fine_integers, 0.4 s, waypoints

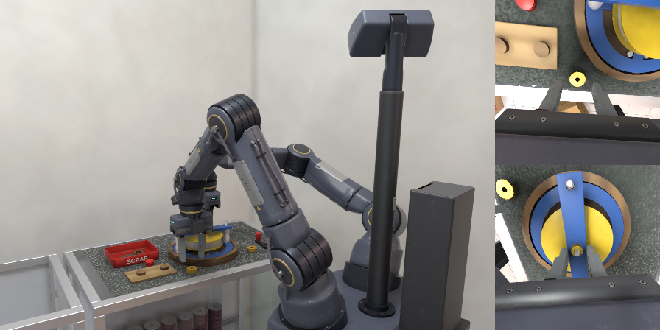R 519 90 84, 0 0 -100, 97 -24 0, 29. L 426 220 53, 0 0 -100, -23 -97 0, 48. Base. Camera -463 923 516, 68 -71 -18, -72 -70 1
51875,8988,8424,-24702,-19403,-56,2921,42607,21992,5304,31197,-3589,10,4781,0,0,0

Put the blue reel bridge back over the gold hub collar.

51929,9034,8433,-24603,-19515,38,5021,42611,21913,5305,31166,-3580,101,4781,1,1,-2
